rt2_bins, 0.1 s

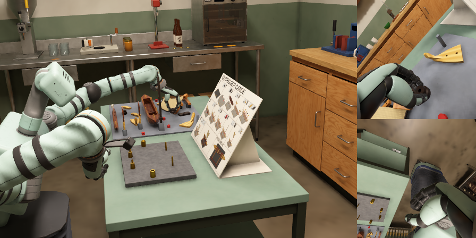R 404 -384 233, 31 93 -20, -43 -5 -90, 20, tips 13 23 105, 20 55 105, 5 56 105. L 723 515 63, 0 0 -100, -100 -1 0, 15, tips 13 -25 104, 20 -52 105, 6 -53 105. Base. Camera 430 -1281 626, 17 93 -32, 98 -19 -5

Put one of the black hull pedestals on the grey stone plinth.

0 128 128 128 128 128 128 191 128 128 128 128 128 128 128 128 128 129 124 144 126 128 128 254 127 130 129 128 128 128 128 128 128 128 128 128
